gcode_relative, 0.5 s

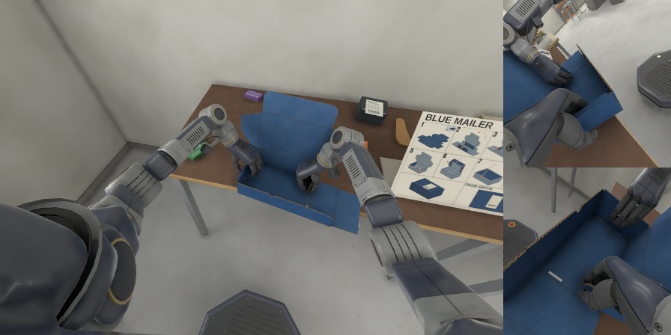R 550 -57 797, -13 -27 -96, 0 96 -27, 0, tips 20 39 123, 21 52 125, 4 47 123, -12 43 120, -28 49 109. L 539 183 826, 0 0 -100, 10 99 0, 33, tips 15 -24 124, 21 -71 125, 4 -73 126, -12 -77 122, -27 -74 109. Base. Camera 102 24 1437, 59 18 -78, 30 -96 0

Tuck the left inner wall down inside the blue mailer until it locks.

T2 G91 G1 X9.5 Y12.6 Z53.5 A0.0 B0.0 C0.0 S35.9
T2 M100 (index) 0.0 -1.0 0.3
T2 M100 (ring) 0.0 1.4 0.1
